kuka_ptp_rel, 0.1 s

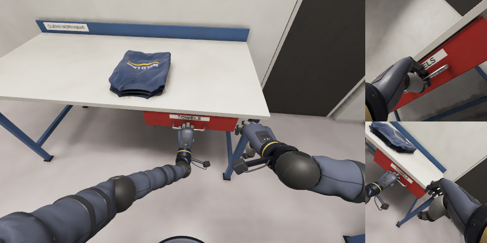R joints 63 61 -87 142 10 -72 81, 454 -154 901, 33 6 -94, 92 18 34, 60, tips 15 10 124, 21 84 125, 4 84 125, -12 85 122, -28 87 110. L joints 36 -1 -78 34 -86 -64 142, 667 21 699, 90 -1 -43, -43 0 -90, 0, tips 15 -38 123, 20 -50 122, 4 -54 123, -12 -53 122, -28 -56 109. Torso joints 651. Base. Head 6 49. Camera 130 8 1360, 66 7 -75, 10 -100 0

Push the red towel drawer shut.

R: GRIP(60.1)
L: PTP_REL {A1 0.01, A2 -0.02, A3 0.00, A4 -0.05, A5 -0.01, A6 0.01, A7 0.03}
L: SET_thumb({thumb_x -1.0, thumb_y 2.5, thumb_z 1.7})
L: SET_index({index_x 0.1, index_y -1.3, index_z 1.0})
